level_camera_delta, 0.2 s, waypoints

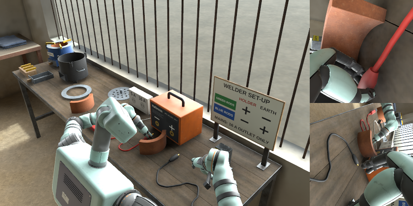R 167 808 797, 31 91 28, -67 0 74, 81, tips 13 -10 103, 18 89 104, 3 90 105. L -74 984 1259, 32 90 30, -67 0 74, 17, tips 13 -24 104, 17 -54 105, 3 -54 105. Base. Camera 1010, -2 52 86, 100 3 0

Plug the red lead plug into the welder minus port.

R500500500 L500474508499501502485t501484495i499511497m500505499 B500500500
